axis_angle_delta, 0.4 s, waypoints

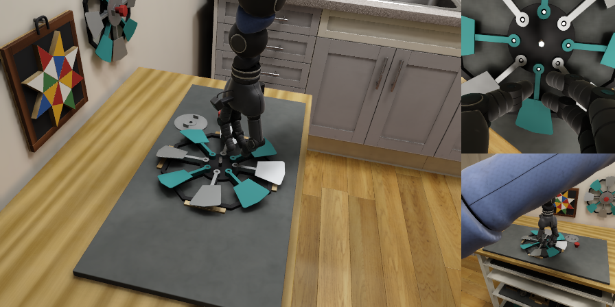R 464 -625 62, -4 0 -100, 21 -98 -1, 13, tips 0 -18 176, 15 20 179, -15 16 178. Base. Camera 804 35 609, -34 -72 -61, -92 38 7

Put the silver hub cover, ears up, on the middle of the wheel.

position: 0.0 0.0 0.7; rotation: 0.48 0.87 0.09 0.1; gripper: 1.3; thumb: 0.0 -0.1 0.1; index: 0.0 -0.2 -0.1; middle: 0.0 0.2 0.0
base: 0.0 0.0 0.0
